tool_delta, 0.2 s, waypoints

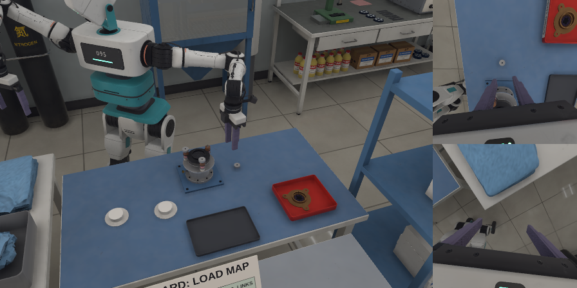R -878 842 1268, 0 100 0, -94 0 35, 128. L 61 910 1114, -1 100 -1, 46 0 -89, 44. Base. Camera 1068, 0 63 77, 100 0 0

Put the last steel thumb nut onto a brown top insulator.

R500500500 L527496543501501447500 B500500500
